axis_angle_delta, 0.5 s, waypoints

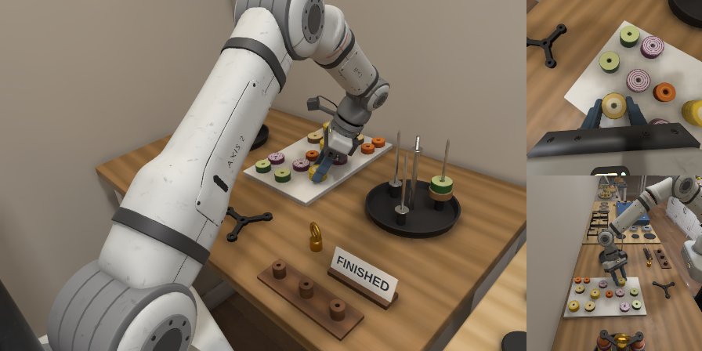R 559 338 892, -38 31 -87, 63 77 0, 41. Base. Camera 72 -319 1393, 39 76 -52, 85 -52 -11

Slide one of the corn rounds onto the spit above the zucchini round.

position: 1.1 -2.3 6.6; rotation: 0.00 -0.05 -1.00 1.5; gripper: 3.8
base: 0.0 0.0 0.0
